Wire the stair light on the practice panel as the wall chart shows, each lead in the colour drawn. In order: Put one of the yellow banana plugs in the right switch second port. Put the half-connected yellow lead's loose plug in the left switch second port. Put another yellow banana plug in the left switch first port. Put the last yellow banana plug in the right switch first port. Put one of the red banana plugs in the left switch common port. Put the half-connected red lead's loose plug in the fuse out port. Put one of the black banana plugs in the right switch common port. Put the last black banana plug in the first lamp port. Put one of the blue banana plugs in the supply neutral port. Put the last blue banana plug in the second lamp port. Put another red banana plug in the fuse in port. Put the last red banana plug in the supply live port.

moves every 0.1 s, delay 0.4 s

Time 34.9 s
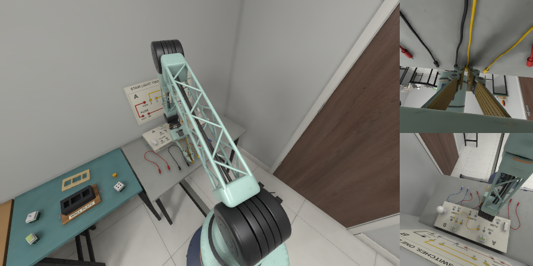C544 R481700398543563435584500555011e465538411

R483475543525504514500
R480477544526504514500
R477480545527503515500
R473483546527503515500
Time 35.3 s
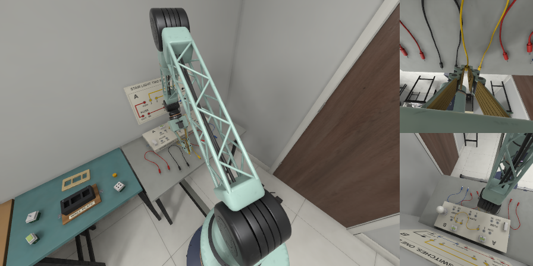C543 R475688410530583453586499552011e473513401

R469486546527502515500
R465489546527501514500
R462493543527500514500
R458496540526498514500
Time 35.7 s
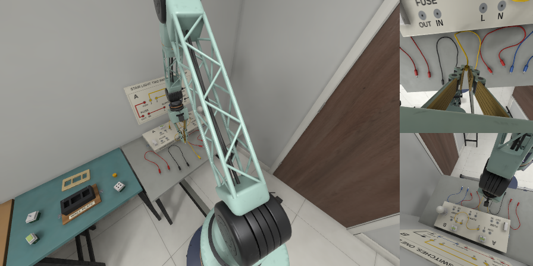C543 R468678428511598484589498546011e482493388

R454501536525497514500
R447508532525497514500
R447513526522498513500
R457518518516498509500
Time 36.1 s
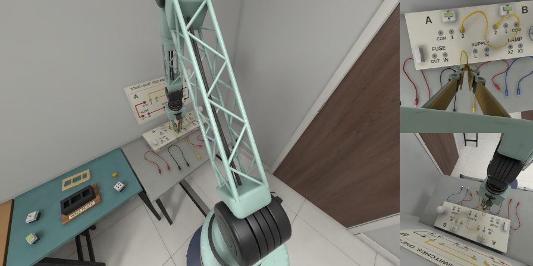C543 R454673447492598519590499544011e483486381

R470519510508498505500
R483517505503498503500
R493513502
R498508500
